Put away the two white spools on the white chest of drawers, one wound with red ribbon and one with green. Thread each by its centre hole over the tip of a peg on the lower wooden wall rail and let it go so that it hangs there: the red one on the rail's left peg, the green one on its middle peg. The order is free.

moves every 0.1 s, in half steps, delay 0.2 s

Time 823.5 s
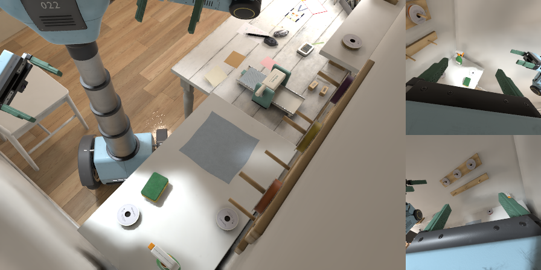C561 R418640351591508459459531414110e329696393 L484611382477549416404502528110e539642451

hold
R500504500 L500504500
R500516500e500516500 L500516500e500516500
R500534500e501534499 L500532500e501532501
R500546500e500546500 L500546500e500546500
R500552500e496548507 L500554500e497558495
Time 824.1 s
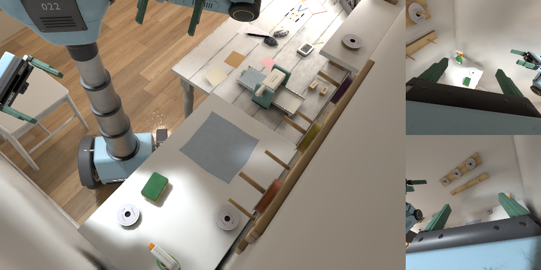C561 R418642351591508459459531414110e329698393 L484614382477549416404502528110e539644450

R500550500e496546507 L500552500e498556493
R500544500e499542501 L500542500e499544499
R500540500e501540499 L500538500e501538501
R500540500e500540500 L500540500e500540500
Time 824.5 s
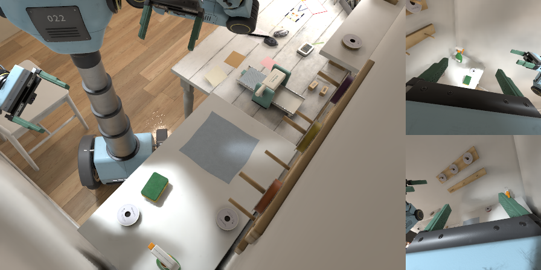C561 R418653351591508459459531414110e328708394 L484625382477549416404502528110e538656449

R500540500e500540500 L500540500e500540500
R500538500e501538496 L500538500e500536503
R500528500e505534488 L500528500e503520511
R500512500e505518491 L500514500e503508511
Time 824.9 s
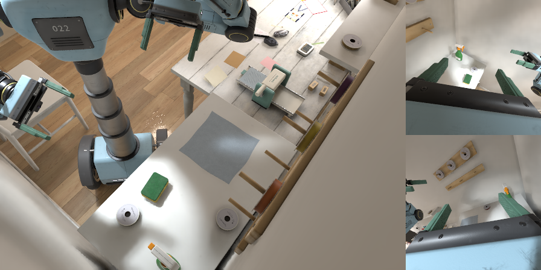C561 R418662351591508459459531414110e328717394 L484634382477549416404502528110e538664449

Re503504497 Le500502503
hold
hold
hold
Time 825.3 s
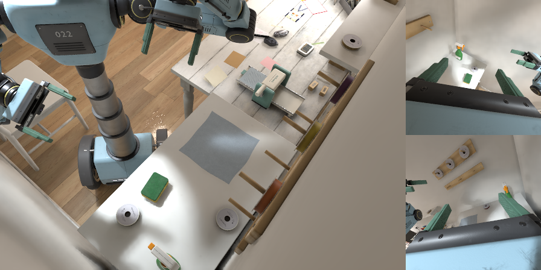C561 R418664351591507459459531414110e329721393 L484636382477549416404502528110e539667451

L494518489503506500494
L486538477506514503500
L478560459507518504500
L472578448507522504500
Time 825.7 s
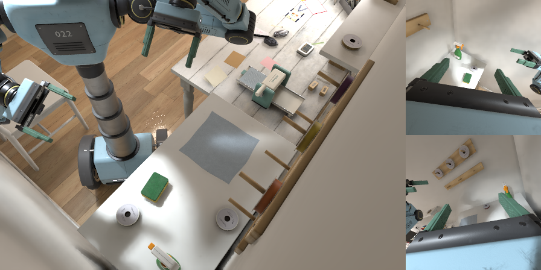C561 R418665351591508459459531414110e329721393 L483639381474550418405502531104e539668450

L467586444504522504500
L467586444503518505500
L467584444502512504500
L468584442497508503500
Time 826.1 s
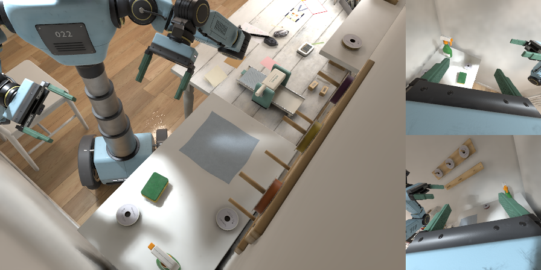C561 R418665351591508459459531414110e329721393 L477656369460553425411497546104e535681445

L467584441
L467584441499500501500
L467582438501496501500
L467582438506492500500
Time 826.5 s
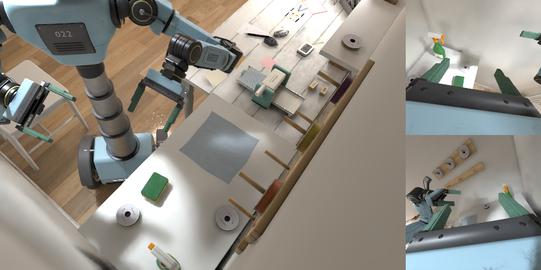C561 R418665351591508459459531414110e329721393 L470672358455552427414495550104e529694442

L465584440510490498500
L465584440513490498500
L467584441517488496500
L468586442519486493500
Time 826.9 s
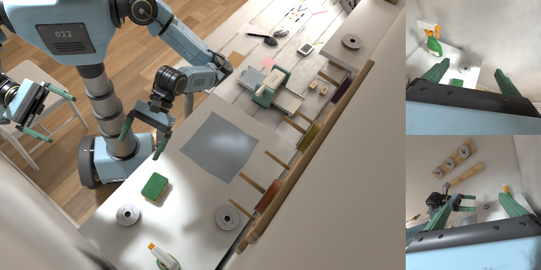C561 R418665351591508459459531414110e329721393 L462692343458556428411493546104e521703434

L468588442524486492500
L470588446526486491500
L472590448528484490500
L473594452529484488500
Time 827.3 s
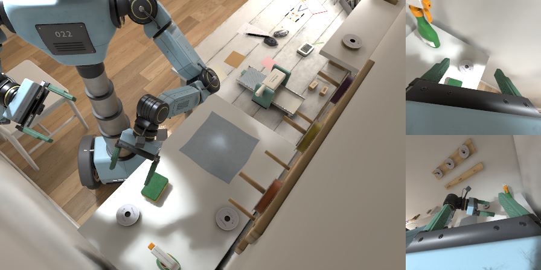C561 R418665351591508459459531414110e329721393 L454711330468569435407490536104e510710422

L475596456529484488500
L479598463529484488500
L484600470529482486500
L490596478526482483500
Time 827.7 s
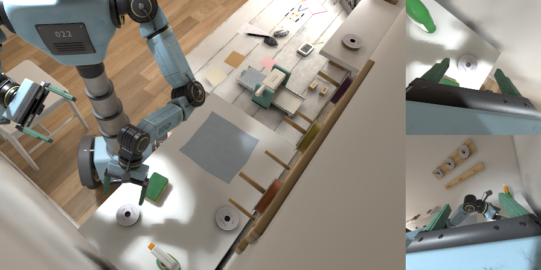C561 R418665351591508459459531414110e329721393 L448732320480584449403491523104e497712410

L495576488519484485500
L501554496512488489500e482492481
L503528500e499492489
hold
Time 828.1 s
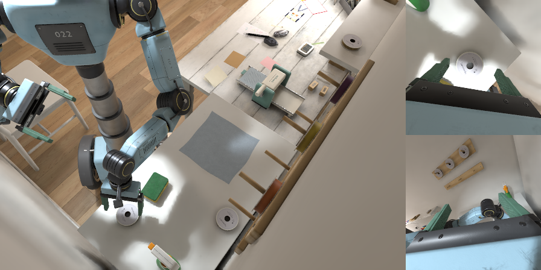C561 R418665351591508459459532414110e329721393 L446751316495593463401499511104e485712402

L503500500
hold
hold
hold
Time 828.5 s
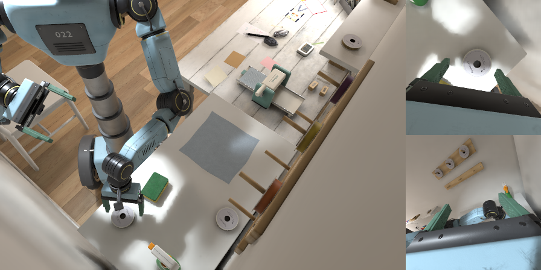C561 R418665351591508459459531414110e329722393 L446753316497593464400500509104e485711401

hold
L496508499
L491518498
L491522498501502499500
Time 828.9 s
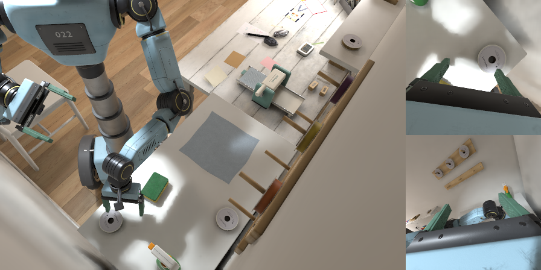C561 R418665351591508459459531414110e329722393 L446754316497593464400500509104e485711401

L493520499
hold
L499504501
hold
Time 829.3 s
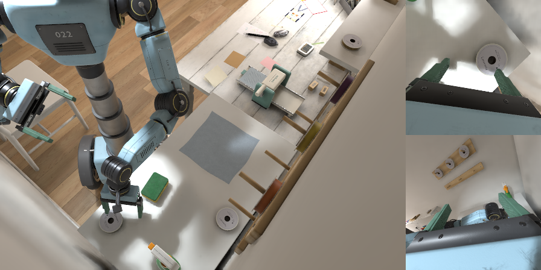C561 R418665351591508459459531414110e329722393 L445758316497593464401501510104e483711401

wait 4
L488500495499502501500
L475500489499504501500e488490487
L462498482500508500500e484480475
L456498480500510500500e477480474
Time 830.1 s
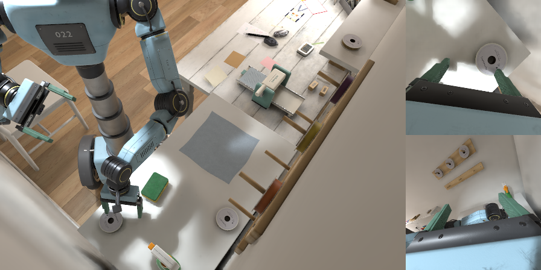C561 R418665351591508459459531414110e329722393 L444758316496593464401500511104e482711401

L462500482499508501500
R500500500 L474498487499504501500
L486500495
hold
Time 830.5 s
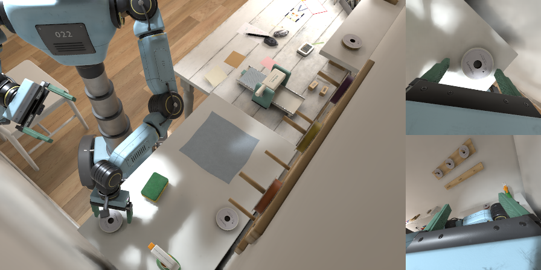C561 R418665351591508459459531414110e329721393 L436758312494593464401500516104e478708396

hold
hold
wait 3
L499508499
L498518496
